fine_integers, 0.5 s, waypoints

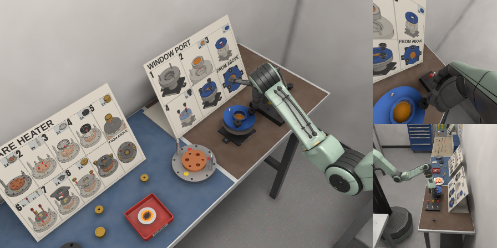R 691 14 993, 1 0 -100, 52 -85 0, 20, tips 28 44 145, 31 83 150, 9 84 150, -13 48 79. Camera 89 686 1899, 55 -34 -76, -53 -85 0
69137,1359,99290,-30238,-8489,-112,2044,2815,4393,14499,3086,8328,14993,858,8366,14991,-1337,4820,7938

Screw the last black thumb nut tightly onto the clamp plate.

68785,-1232,101456,-30182,-8873,37,3746,1872,2745,14910,3086,8427,14993,858,8466,14991,-1338,4812,7938
